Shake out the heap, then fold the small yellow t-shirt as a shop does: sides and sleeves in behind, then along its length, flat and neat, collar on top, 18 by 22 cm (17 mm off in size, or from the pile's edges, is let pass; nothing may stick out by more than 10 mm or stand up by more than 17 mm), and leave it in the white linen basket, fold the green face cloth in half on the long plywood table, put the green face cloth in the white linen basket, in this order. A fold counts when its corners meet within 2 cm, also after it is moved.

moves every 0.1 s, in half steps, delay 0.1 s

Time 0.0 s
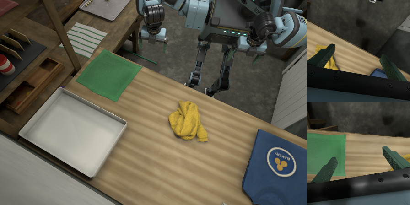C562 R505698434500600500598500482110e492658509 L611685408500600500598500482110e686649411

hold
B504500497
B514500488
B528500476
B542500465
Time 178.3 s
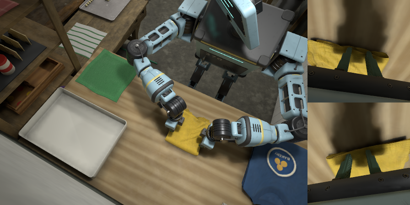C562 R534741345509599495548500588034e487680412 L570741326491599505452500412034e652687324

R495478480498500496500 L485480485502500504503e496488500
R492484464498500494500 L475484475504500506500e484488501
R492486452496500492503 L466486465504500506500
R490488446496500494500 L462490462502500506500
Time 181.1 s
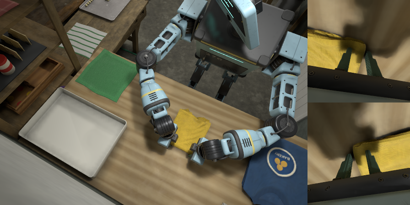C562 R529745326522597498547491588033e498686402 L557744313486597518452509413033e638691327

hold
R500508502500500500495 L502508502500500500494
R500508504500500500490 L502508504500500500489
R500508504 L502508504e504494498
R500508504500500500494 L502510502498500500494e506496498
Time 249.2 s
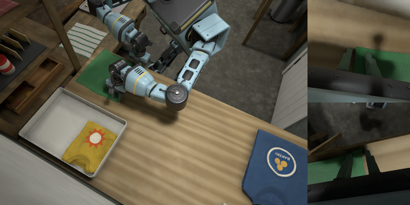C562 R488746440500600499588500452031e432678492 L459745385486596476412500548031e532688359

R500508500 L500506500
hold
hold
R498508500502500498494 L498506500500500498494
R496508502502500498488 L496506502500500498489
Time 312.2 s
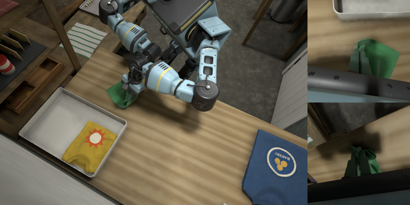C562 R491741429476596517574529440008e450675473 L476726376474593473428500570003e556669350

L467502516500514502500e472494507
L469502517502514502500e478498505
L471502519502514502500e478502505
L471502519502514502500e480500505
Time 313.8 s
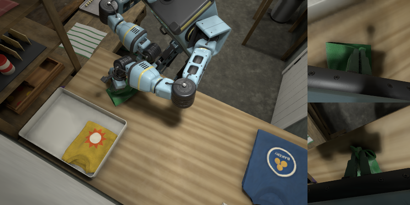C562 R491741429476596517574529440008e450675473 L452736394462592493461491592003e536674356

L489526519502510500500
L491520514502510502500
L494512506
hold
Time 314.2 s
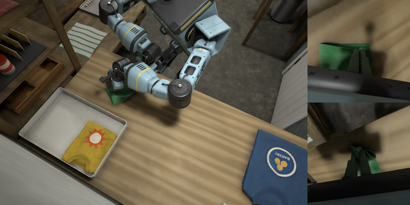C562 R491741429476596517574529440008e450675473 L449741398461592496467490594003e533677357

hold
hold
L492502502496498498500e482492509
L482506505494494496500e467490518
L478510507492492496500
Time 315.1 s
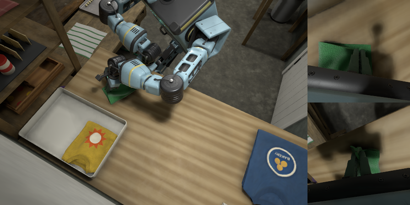C562 R491741429476596517574529440008e450675473 L445743399465593487461498592003e525676362

L502510498494496498510
L504510496
L506508492500498498514
L505508488
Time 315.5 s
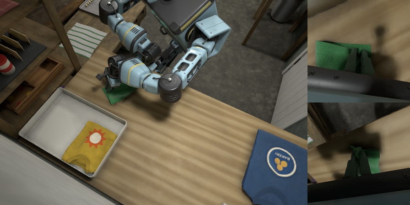C562 R491741429476596517574529440008e450675473 L445744398465592483459501591018e524676363

L505506488500500498506
L504506490
L504506490500500498507
L506506490
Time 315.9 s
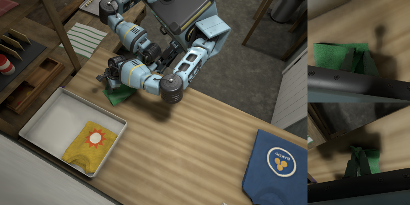C562 R491741429476596517574529440008e450675473 L446744397466593483459501591030e525676362

L506506490500500500506
L504506492
L504506492
L504500494
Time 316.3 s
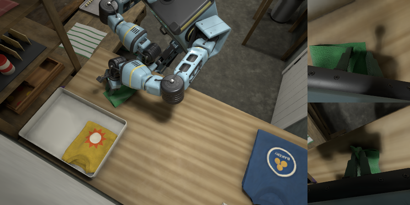C562 R491741429476596517574529440008e450675473 L447744395466593483458501591037e526676361

L502496496
L500492496
L502490500500500498507
L506492506504498494500
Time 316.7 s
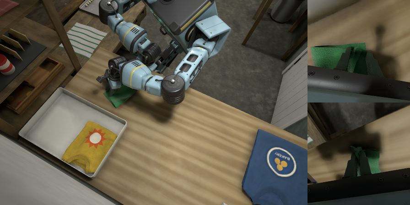C562 R491741429476596517574529440008e450675473 L447742394467593483458502591037e527676361

L511498514509498488513
L515502515511498483500
L515504515509500486500
L508502510506500492500
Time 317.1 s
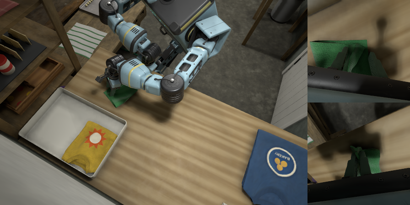C562 R491741429476596517574529440008e450675473 L449742397475596488457500590051e526675361

hold
hold
hold
L504504492498500498497
L505508488496498498500
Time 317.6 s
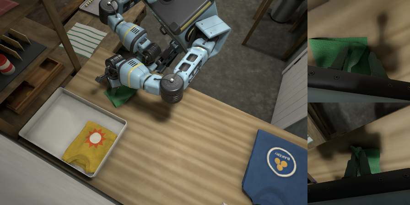C562 R491741429476596517574529440008e450675473 L450742398478597490457500590051e525675362

L506510490496498498500
L502508498
L500508500
L500508500500500500494
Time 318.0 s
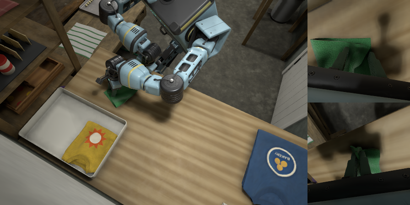C562 R491741429476596517574529440008e450675473 L451744396479597488457502590048e525676362

L502506496
L502504494500500500493
L504504492
L504504494500500500493
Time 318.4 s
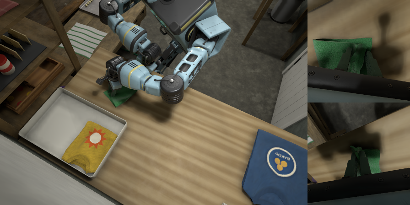C562 R491741429476596517574529440008e450675473 L451744396479597487457502590035e526676361

L504504492
L504504492500500500492
L504504492
L504504492500500498492
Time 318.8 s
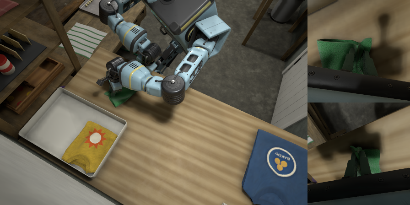C562 R491741429476596517574529440008e450675473 L452744394479597487456502590020e527676361

L506504490
L506504490498500500492
L504504492
L502502494500500500493
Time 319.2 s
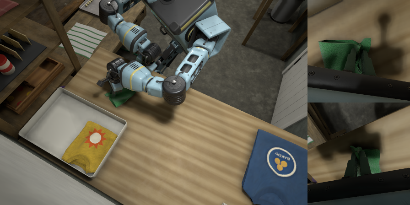C562 R491741429476596517574529440008e450675473 L453744392479597486456503590014e528676360

L502502494500500500493
L502502494500500500493
hold
hold
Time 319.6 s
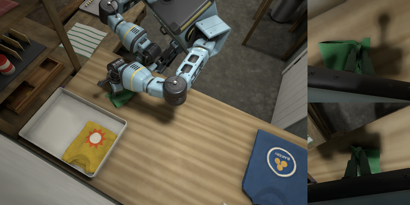C562 R491741429476596517574529440008e450675473 L453744392479597487457503590013e529676360

L500496500502498500500e500490500
L500488500
L500484500504496502500
L500484500
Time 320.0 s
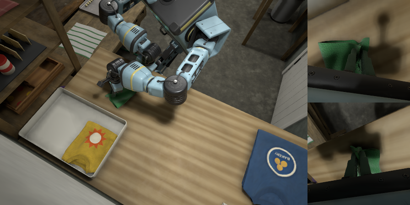C562 R491741429476596517574529440008e450675473 L453743392479597488456502590013e529674360

L500490500502498502500
hold
hold
L498498496
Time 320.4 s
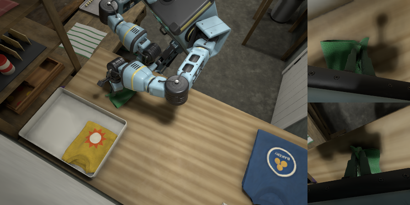C562 R491741429476596517574529440008e450675473 L453741392478597489454500589013e530674359

L496498494500498500500
L494498494
L494498496500498500500
L494498494500498500500
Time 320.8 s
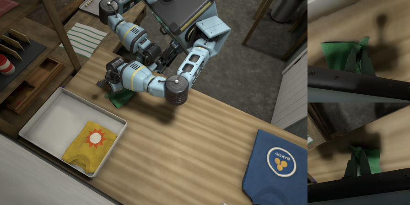C562 R491741429476596517574529440008e450675473 L452741391479597489454500589013e530674359

L494498492
L494498494500498500500
L494498494500496500500
L494498492
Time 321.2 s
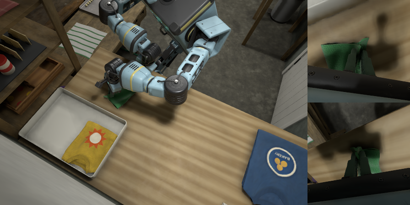C562 R491741429476596517574529440008e450675473 L451740390479597489452500588013e529674359

L494498494
L496498496
hold
hold
hold
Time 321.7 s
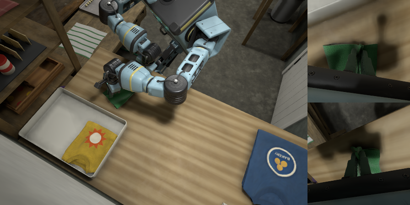C562 R491741429476596517574529440008e450675473 L450740389479597489451500587013e529674360

L498506502500498500500
L500514504502496500500
L500518504502496500500
L500516504504496500500
L500512502504496500500
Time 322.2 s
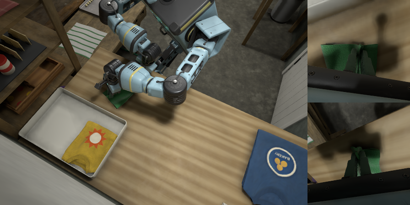C562 R491741429476596517574529440008e450675473 L450742389479597489450499586013e528675360

L500510500
L500508500502498500500
L500508500504498498510
hold
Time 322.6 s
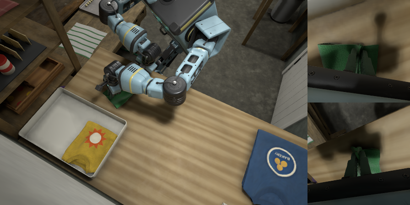C562 R491741429476596517574529440008e450675473 L450744390480598491448497585013e528677360

L498504502
L498504504
L496504506500500500508
L494504508
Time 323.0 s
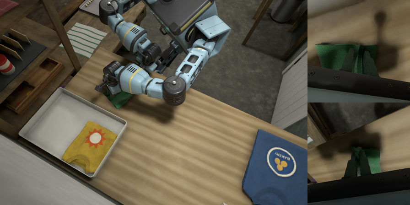C562 R491741429476596517574529440008e450675473 L450744390481598492447497585023e528677360

L496504508500500500508
L496504510
L496504508500500500508
L494504510
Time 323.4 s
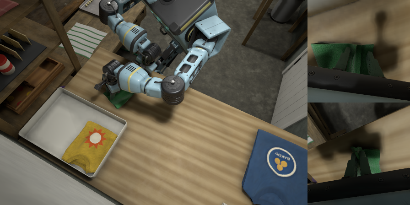C562 R491741429476596517574529440008e450675473 L449744392481598492447497585039e526677361

L494504508
L496504506
hold
hold
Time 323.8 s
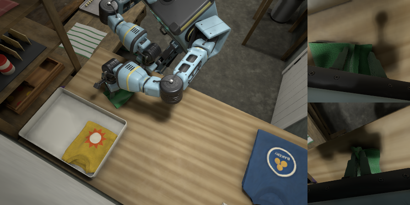C562 R491741429476596517574529440008e450675473 L448744393481598491447497585048e525677362

L500498502500500500500
L500492500498500498497
L500488500498500498500
L500486500498500498490
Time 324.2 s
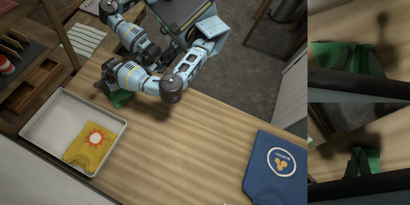C562 R491741429476596517574529440008e450675473 L448743393482598490447499585044e525676362

L504490496
L506496492498500500490
L508500490
L506500490500500500490e508494496
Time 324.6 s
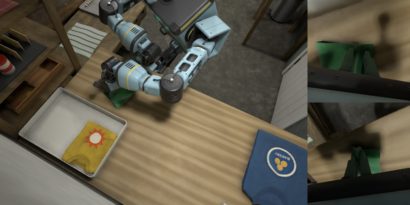C562 R491741429476596517574529440008e450675473 L449741392482598489447500585025e525675362

L506500490e508494496
L506502492e508498496
L506510496
L502514498
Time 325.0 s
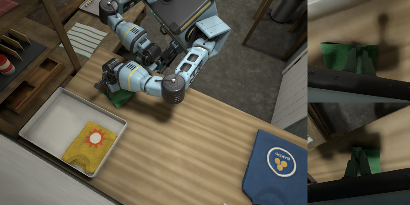C562 R491741429476596517574529440008e450675473 L450742390482598489447500585015e527675361

L500514500
L500510500
L500508500498498498500
L500510500498498498505
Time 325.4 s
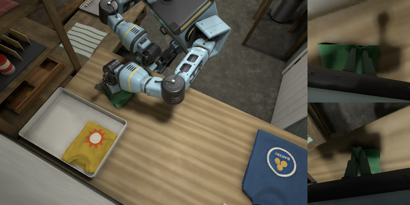C562 R491741429476596517574529440008e450675473 L450744390482598489447500585016e527676361

L498508502
L496506504500500500507
L496506506
L496506506500500500506
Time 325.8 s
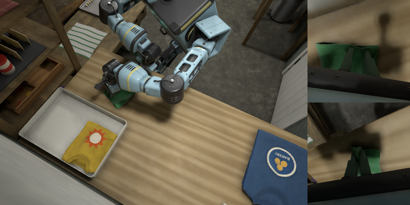C562 R491741429476596517574529440008e450675473 L450744390483598488446501584026e526676361

L496506506
L496506506500500500507
L494506508
L494506508502500500506
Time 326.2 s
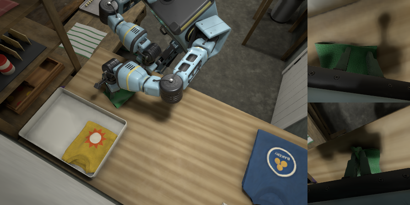C562 R491741429476596517574529440008e450675473 L449744391483598488446501584038e525676362

L496506506
L496506506
hold
hold
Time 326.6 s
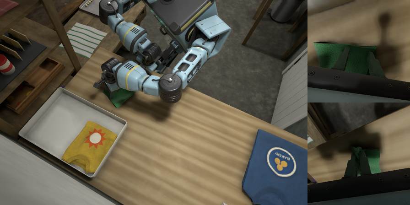C562 R491741429476596517574529440008e450675473 L448744393483598488446500584043e524676362

hold
L500504502496500496500
L500504500492498494504
L500504500494496494500
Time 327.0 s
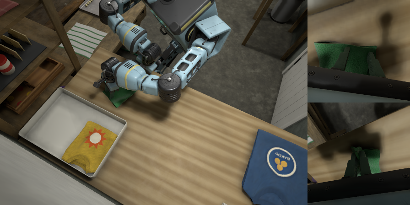C562 R491741429476596517574529440008e450675473 L448744393484598486446503584043e523676363

L502504500500494494506
L504506498504492496500
L504506498504494498500
L502506498506496500500
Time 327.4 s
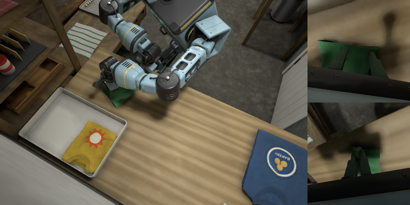C562 R491741429476596517574529440008e450675473 L449744393488598486443505582051e521676364

L502508498508500504495
L504508496
L506508494502500500490
L504508494
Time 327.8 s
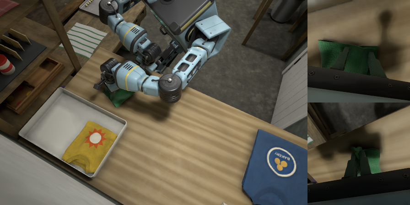C562 R491741429476596517574529440008e450675473 L449744392486598490442500582040e523677363

L504508494500500500495
L506508492
L506508492500500500495
L506508492500500498500
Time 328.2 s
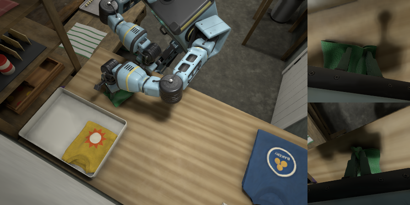C562 R491741429476596517574529440008e450675473 L450744391485598490442500582030e525677362

L506508494500500498494
L506508492
L506508492500500500494
L506508492
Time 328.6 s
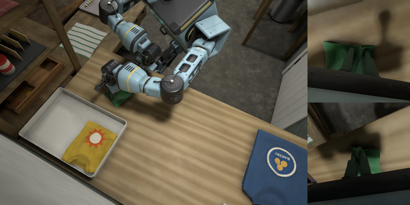C562 R491741429476596517574529440008e450675473 L451744390486598490442500582019e525677361

L506508494500500498494
L506508494
L506508492500500500494e504494498
Le504494498
